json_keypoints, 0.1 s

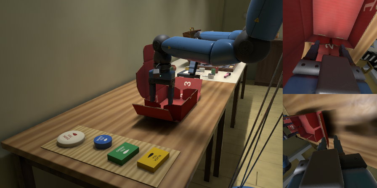R 464 -286 114, 0 60 -80, 1 -80 -60, 26. L 469 114 83, 1 0 -100, -100 1 -1, 68. Base. Camera 119 913 396, 46 -83 -31, -88 -48 -2
{"right": {"points": [463.9, -358.5, 209.9, 463.9, -268.0, 127.8, 464.2, -305.0, 100.0]}, "left": {"points": [467.9, 113.2, 202.8, 424.8, 113.8, 82.5, 512.4, 113.3, 83.1]}, "base": [0.0, 0.0, 0.000]}

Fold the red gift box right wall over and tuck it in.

{"right": {"points": [464.7, -360.4, 196.6, 464.8, -267.9, 116.8, 465.0, -304.2, 88.1]}, "left": {"points": [466.7, 113.8, 194.7, 422.2, 114.6, 74.8, 510.5, 114.1, 74.6]}, "base": [-0.1, -0.1, 0.000]}
